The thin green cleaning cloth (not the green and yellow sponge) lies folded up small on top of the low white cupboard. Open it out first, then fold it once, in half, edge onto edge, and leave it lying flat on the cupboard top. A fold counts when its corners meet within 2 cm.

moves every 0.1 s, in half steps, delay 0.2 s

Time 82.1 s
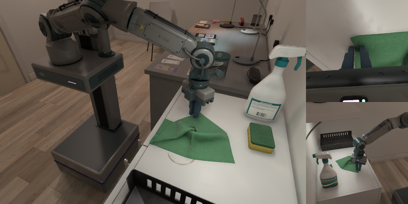C537 R539610379501600498554497416012e458525407

R500504500
hold
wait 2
R501478494504500502500
R503452485505502503500
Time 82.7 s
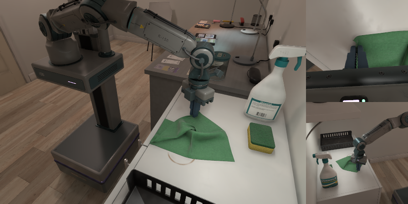C537 R539610379501600497554497416003e458524407

R505436472504512499500
R509438464503524495500
R510450455504532492500
R512462451504532489500
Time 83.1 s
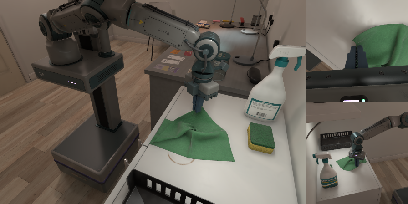C537 R540598374502600501546500411002e459524407

R511472454506532485500
R510478455505530481500
R508484457503530479500
R510488455502530480500
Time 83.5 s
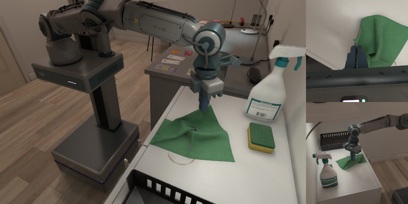C537 R542592365511599503526500403002e459527406

R511492454503530482500
R510496453500530482500
R509502451500532482500
R510504453499532483500
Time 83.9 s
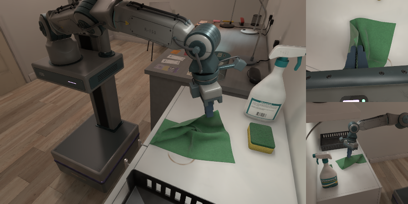C537 R544590355526597501503500400002e455527402

R512510451497532484500
R512512451496530483500
R510518450495528481500
R511526447495526481500
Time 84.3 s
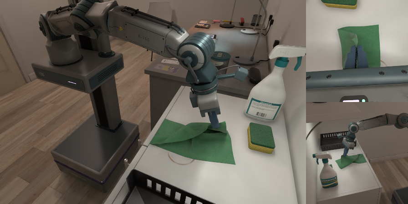C537 R546591344537592492479500402002e452529399

R510532450495520481500
R508534457493514482500
R506528466493508485500
R506524476493502488500
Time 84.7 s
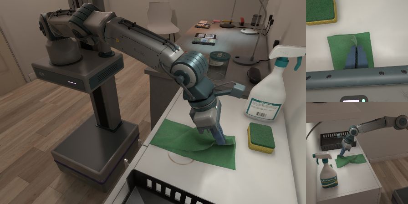C537 R549597333547586481463501407002e451533396

R504512486496500493500
hold
hold
hold
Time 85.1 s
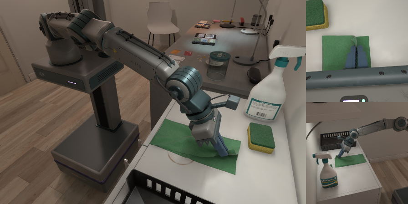C537 R550601329553582477461500408002e450537394

hold
R497506497
R498512494499502498500
R496514493
R495510494
R497506497
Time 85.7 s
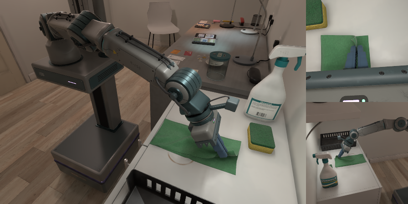C537 R550603328553581477460500408002e450538394

hold
hold
hold
R500500500500500500533
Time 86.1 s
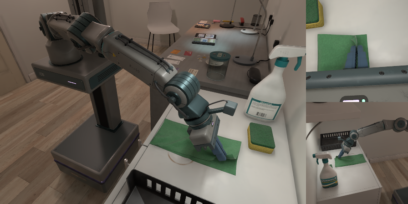C537 R549604327553581477460500408002e449539394

hold
hold
hold
hold
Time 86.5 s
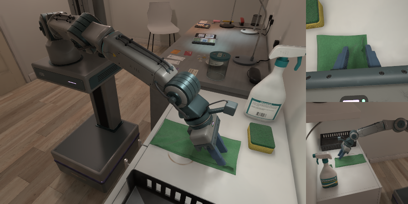C537 R549604327553581477460500408035e449539394

hold
R497496500
R487480503
R474464509501500502500
R460452515505502512500e471440493
R449450517511502522500e486454499
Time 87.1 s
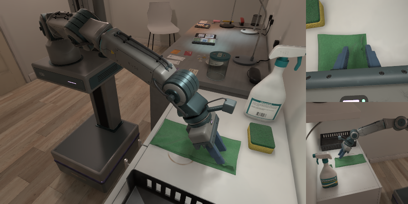C537 R547602328553581477460500408035e448536393

R443452516514500530500
R438450516516500531500
R432444518514500533500
R425438523514500533500
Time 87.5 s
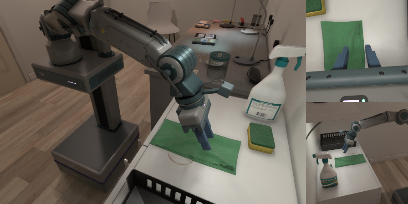C537 R536591331539591483459500409035e444525393

R421432527516500531500
R419432528516500531500
R418432529516500531500
R422436528514500530500
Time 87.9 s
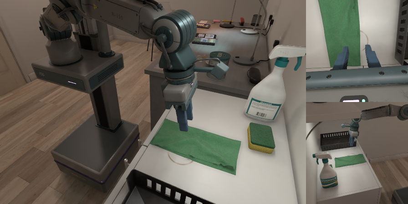C537 R520578336517598493459500409035e442517395

R450460518508500519500
R482486507
R497500503
hold
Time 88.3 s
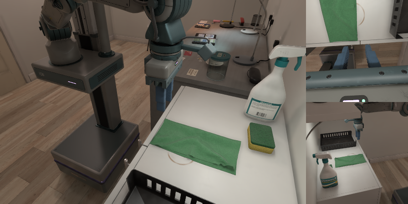C537 R507568341500600500459500409035e440510397

hold
R539522488494504487464
R579548476485506473500
R592560473484506469500
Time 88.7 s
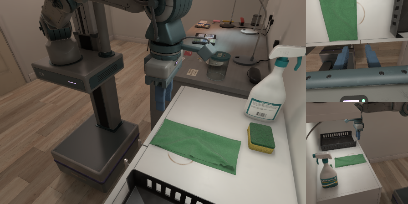C537 R508568340501600499459500409035e440510397

R590558474483506467500
R588560474482508466500
R585564474482508466500
R580564475483506467500
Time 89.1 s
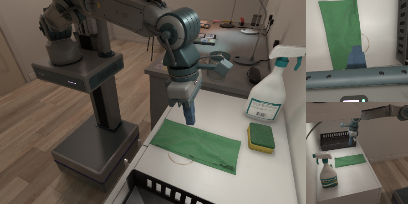C537 R527580335524596487454499411000e444517397

R577562477483506470500
R571556480484504472500
R561552483485500476500
R547548487488500479500
